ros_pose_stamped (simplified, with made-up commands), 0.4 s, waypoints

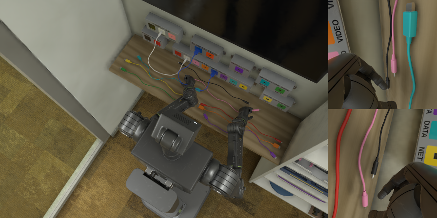R 535 -184 909, 53 -57 -63, 73 68 0, 11, tips 12 22 104, 13 56 105, 5 37 62, -8 34 55, -18 33 50. L 519 237 908, 12 77 -62, -99 16 1, 11, tips 13 -23 105, 13 -56 106, 6 -36 62, -8 -33 56, -18 -33 50. Base. Camera -108 -159 2504, 25 24 -94, 54 -84 -7
right_pose: {position: {x: 0.5348, y: -0.1838, z: 0.9087}, orientation: {x: 0.360, y: 0.829, z: -0.171, w: 0.393}}
right_gripper: {position: 0.0112}
right_thumb: {thumb_x: 0.0123, thumb_y: 0.0224, thumb_z: 0.1045}
right_index: {index_x: 0.0126, index_y: 0.0558, index_z: 0.1051}
right_middle: {middle_x: 0.0055, middle_y: 0.0366, middle_z: 0.0624}
right_ring: {ring_x: -0.0080, ring_y: 0.0341, ring_z: 0.0552}
right_little: {little_x: -0.0179, little_y: 0.0328, little_z: 0.0503}
left_pose: {position: {x: 0.5186, y: 0.2368, z: 0.9081}, orientation: {x: -0.582, y: 0.688, z: 0.284, w: 0.327}}
left_gripper: {position: 0.0111}
left_thumb: {thumb_x: 0.0131, thumb_y: -0.0225, thumb_z: 0.1046}
left_index: {index_x: 0.0131, index_y: -0.0561, index_z: 0.1057}
left_middle: {middle_x: 0.0055, middle_y: -0.0363, middle_z: 0.0621}
left_ring: {ring_x: -0.0084, ring_y: -0.0334, ring_z: 0.0558}
left_little: {little_x: -0.0181, little_y: -0.0333, little_z: 0.0499}
base: {forward: 0.0000, left: 0.0000, turn_left: 0.000}

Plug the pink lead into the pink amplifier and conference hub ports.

right_pose: {position: {x: 0.5900, y: -0.1961, z: 0.9027}, orientation: {x: 0.350, y: 0.832, z: -0.165, w: 0.398}}
right_gripper: {position: 0.0110}
right_index: {index_x: 0.0131, index_y: 0.0555, index_z: 0.1050}
right_middle: {middle_x: 0.0056, middle_y: 0.0366, middle_z: 0.0618}
right_ring: {ring_x: -0.0080, ring_y: 0.0333, ring_z: 0.0552}
right_little: {little_x: -0.0175, little_y: 0.0328, little_z: 0.0498}
left_pose: {position: {x: 0.5755, y: 0.2256, z: 0.9021}, orientation: {x: -0.612, y: 0.659, z: 0.301, w: 0.316}}
left_gripper: {position: 0.0110}
left_thumb: {thumb_x: 0.0129, thumb_y: -0.0225, thumb_z: 0.1046}
left_index: {index_x: 0.0129, index_y: -0.0563, index_z: 0.1058}
left_middle: {middle_x: 0.0055, middle_y: -0.0363, middle_z: 0.0622}
left_ring: {ring_x: -0.0085, ring_y: -0.0333, ring_z: 0.0557}
left_little: {little_x: -0.0180, little_y: -0.0333, little_z: 0.0498}
base: {forward: -0.0001, left: 0.0007, turn_left: 0.000}
